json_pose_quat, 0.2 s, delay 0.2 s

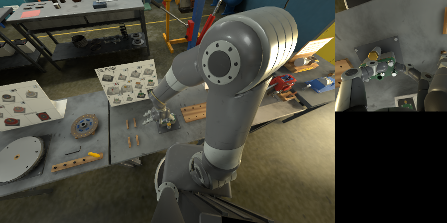R 329 252 84, 0 0 -100, -10 100 0, 14, tips 0 -20 158, 30 122 159, 0 17 160, -30 124 158. Base. Head 8 60. Camera 6 166 792, 50 7 -87, 14 -99 0
{"arm": {"position": [0.329, 0.252, 0.084], "rotation": [0.002, -0.049, 0.999, 0.000], "gripper": 0.014, "thumb": [0.000, -0.020, 0.158], "index": [0.030, 0.122, 0.159], "middle": [0.000, 0.017, 0.160], "ring": [-0.030, 0.124, 0.158]}, "base": [0.000, 0.000, 0.000], "head": [0.139, 1.047]}

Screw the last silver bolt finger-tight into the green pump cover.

{"arm": {"rotation": [0.002, -0.108, 0.994, 0.000], "gripper": 0.006, "thumb": [0.000, -0.015, 0.158], "index": [0.030, 0.124, 0.158], "middle": [0.000, 0.012, 0.160], "ring": [-0.030, 0.124, 0.157]}, "head": [0.139, 1.045]}
